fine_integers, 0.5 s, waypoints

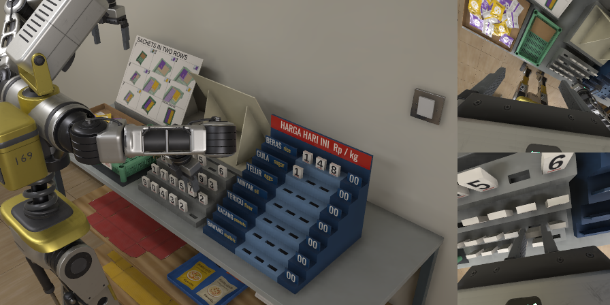R 389 -160 96, 26 1 -97, 1 -100 -1, 29. L 403 221 469, 0 0 -100, 30 -95 0, 110. Base. Camera -445 -1208 1043, 59 61 -53, 71 -70 -2
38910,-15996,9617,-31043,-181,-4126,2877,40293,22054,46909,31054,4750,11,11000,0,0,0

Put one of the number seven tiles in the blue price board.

38654,-19614,16375,-31050,-179,-4141,1892,40297,22026,46899,31055,4750,16,11000,0,0,0
